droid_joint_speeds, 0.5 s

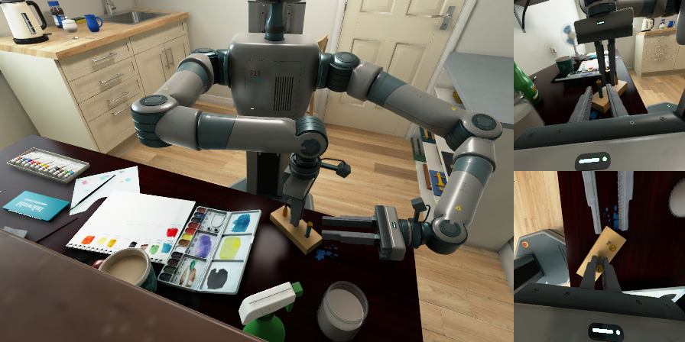R joints 93 5 -90 94 -87 90 -157, 543 92 56, 0 0 -100, 92 -40 0, 14. L joints 76 55 -96 89 -10 61 -104, 583 165 74, -13 -98 -17, -99 14 0, 34. Torso joints 527. Base. Camera 1010 14 610, -76 -5 -64, -8 100 1

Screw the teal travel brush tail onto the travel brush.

[0.05, 0.00, 0.04, -0.01, 0.06, 0.05, -0.01, 0.94, -0.01, -0.01, 0.00, 0.02, 0.00, -0.03, 0.00, 0.74, 0.000, 0.000, 0.000, 0.000]
